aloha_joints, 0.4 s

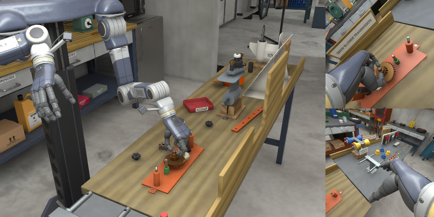R joints 60 91 -73 133 52 -102 122, 443 -221 324, 40 24 -88, 64 -77 8, 96, tips 15 -12 123, 21 106 124, 4 106 125, -13 107 122, -28 104 102. L joints -1 21 -12 88 -1 -72 17, 558 117 57, 0 -9 -100, -100 -4 0, 11, tips 18 -29 107, 18 -65 109, 7 -45 63, -10 -43 56, -22 -42 51. Torso joints 595. Base. Camera 1270 -583 735, -66 60 -44, 68 73 -2
[-0.020, 0.372, -0.203, 1.533, -0.024, -1.254, 0.304, 0.11, 0.018, -0.029, 0.107, 0.018, -0.065, 0.109, 0.007, -0.045, 0.063, -0.010, -0.043, 0.056, -0.022, -0.042, 0.051, 1.049, 1.589, -1.269, 2.317, 0.915, -1.773, 2.125, 1.00, 0.015, -0.012, 0.123, 0.021, 0.106, 0.124, 0.004, 0.106, 0.125, -0.013, 0.107, 0.122, -0.028, 0.104, 0.102, 0.595, 0.000, 0.000, 0.000]

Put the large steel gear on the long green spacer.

[-0.015, 0.264, -0.190, 1.745, -0.155, -1.389, 0.421, 0.21, 0.017, -0.023, 0.106, 0.017, -0.072, 0.108, 0.007, -0.044, 0.072, -0.010, -0.041, 0.063, -0.022, -0.040, 0.056, 1.049, 1.590, -1.268, 2.318, 0.916, -1.774, 2.125, 1.00, 0.015, -0.012, 0.123, 0.021, 0.106, 0.124, 0.004, 0.106, 0.125, -0.013, 0.107, 0.122, -0.028, 0.104, 0.102, 0.595, 0.000, 0.000, 0.000]
